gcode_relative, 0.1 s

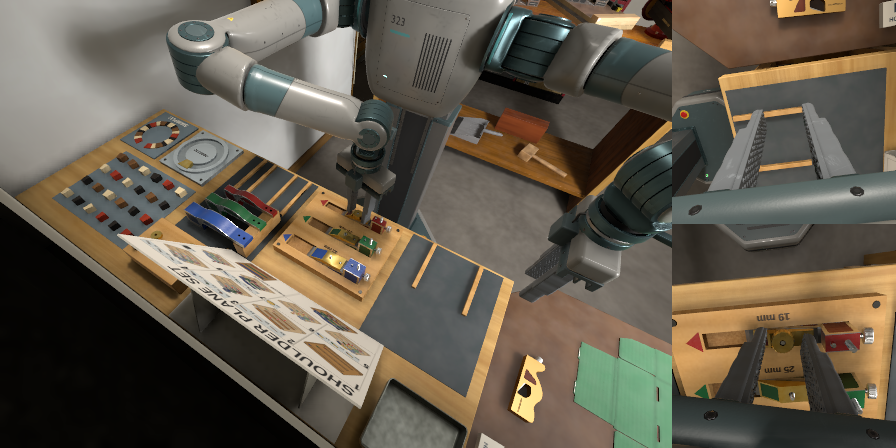R 433 38 53, 0 0 -100, 26 97 0, 37. L 492 407 169, 0 0 -100, 100 -2 0, 40. Base. Camera 870 210 649, -51 -28 -81, -51 86 3

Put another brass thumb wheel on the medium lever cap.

T1 G91 G1 X2.5 Y-4.0 Z5.5 A0.2 B0.0 C-1.0 S37.3
